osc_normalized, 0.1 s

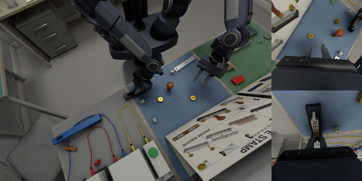R 443 -111 35, 13 -48 -87, 97 26 1, 17. L 496 199 98, 24 -40 -88, -72 -69 11, 32. Camera 734 -87 705, -40 -3 -92, 18 98 -12

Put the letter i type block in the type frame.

[-0.002, -0.001, -0.008, 0.000, 0.000, 0.000, 0.82, 0.000, 0.000, 0.000, 0.000, 0.000, 0.000, 0.42]
